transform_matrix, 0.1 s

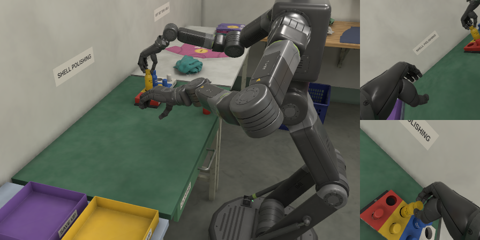R 650 -226 920, 6 1 -100, 98 17 6, 19, tips 15 29 124, 22 63 125, 4 64 125, -12 59 122, -27 61 109. L 425 256 981, 47 -12 -87, -85 22 -49, 51, tips 15 -14 124, 21 -80 126, 4 -79 126, -12 -80 121, -28 -82 109. Base. Camera 11 1246 1553, 27 -83 -50, -95 -30 -1
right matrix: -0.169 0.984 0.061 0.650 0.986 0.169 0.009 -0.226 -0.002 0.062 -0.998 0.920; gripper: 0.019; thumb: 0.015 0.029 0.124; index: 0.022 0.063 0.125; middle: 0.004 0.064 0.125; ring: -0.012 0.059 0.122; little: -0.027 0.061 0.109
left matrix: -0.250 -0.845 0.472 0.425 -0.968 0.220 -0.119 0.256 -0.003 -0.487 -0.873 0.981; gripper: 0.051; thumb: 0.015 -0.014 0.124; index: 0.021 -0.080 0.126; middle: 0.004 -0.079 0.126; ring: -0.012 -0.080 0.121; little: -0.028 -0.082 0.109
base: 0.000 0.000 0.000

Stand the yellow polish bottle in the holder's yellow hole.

right matrix: -0.169 0.984 0.060 0.650 0.986 0.169 0.009 -0.226 -0.002 0.061 -0.998 0.916; gripper: 0.004; thumb: 0.016 0.042 0.120; index: 0.020 0.054 0.123; middle: 0.004 0.059 0.124; little: -0.027 0.061 0.110
left matrix: -0.250 -0.844 0.474 0.425 -0.968 0.220 -0.119 0.256 -0.004 -0.488 -0.873 0.981; thumb: 0.015 -0.013 0.124; middle: 0.004 -0.080 0.126; ring: -0.012 -0.081 0.121; little: -0.027 -0.082 0.109
